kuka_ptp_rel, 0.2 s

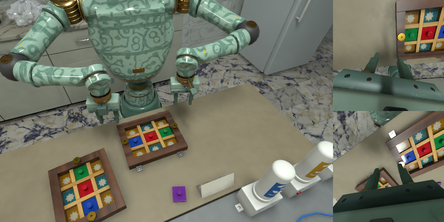R joints 75 40 -80 112 110 -113 116, 423 -158 142, 1 0 -100, 15 99 0, 50. L joints 82 42 -90 119 108 -105 -80, 391 154 140, 0 0 -100, -18 -98 0, 50. Torso joints 357. Base. Camera 971 -65 761, -65 16 -74, 24 97 1

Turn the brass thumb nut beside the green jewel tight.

R: PTP_REL {A1 -0.16, A2 0.87, A3 -0.06, A4 1.07, A5 -0.12, A6 0.15, A7 0.14}
L: PTP_REL {A1 -0.04, A2 0.74, A3 -0.08, A4 0.96, A5 -0.13, A6 0.03, A7 0.22}
